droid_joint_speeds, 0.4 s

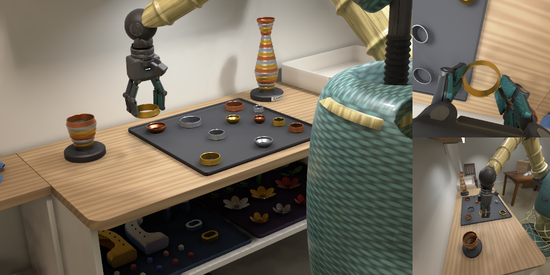R joints 140 -2 32 85 -25 -58 47, 802 63 142, 8 -1 -100, 14 99 0, 71. Torso joints 496. Camera -550 918 669, 73 -57 -37, -63 -77 -5

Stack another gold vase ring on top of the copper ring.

[-0.26, -0.26, 0.04, -0.74, 0.12, -0.39, -0.03, 0.39, 0.000]
